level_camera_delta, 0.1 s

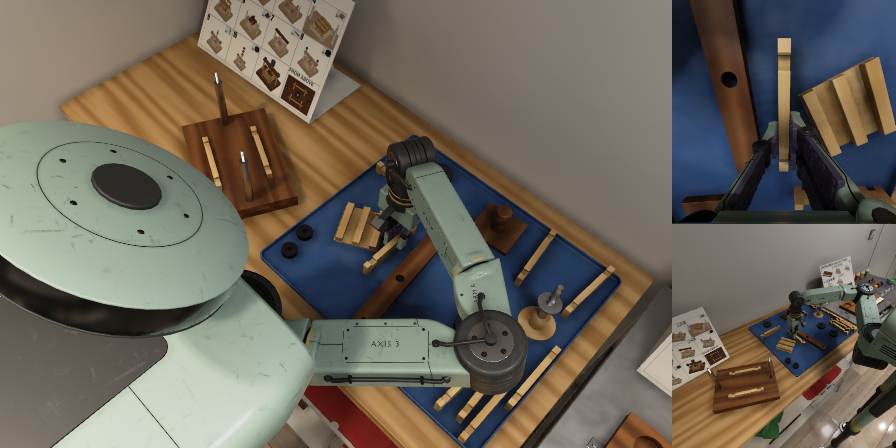R 145 1012 676, 0 100 0, -71 0 71, 11. Base. Camera 1046, 2 82 57, 100 -2 0

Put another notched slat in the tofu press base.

R500491500500500500489 B500500500
